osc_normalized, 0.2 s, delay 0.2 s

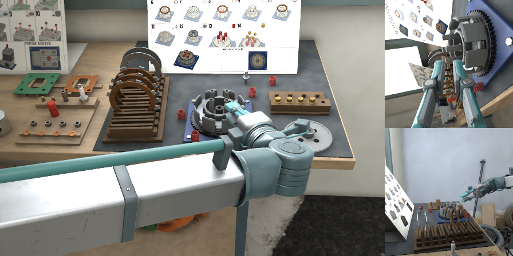R 585 -538 93, 89 37 -26, -23 -10 -97, 13. Base. Camera -12 -528 581, 74 10 -66, 9 -99 -5

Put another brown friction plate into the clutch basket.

[-0.016, 0.060, 0.044, 0.068, -0.017, -0.055, 0.31, 0.000, 0.000, 0.000]
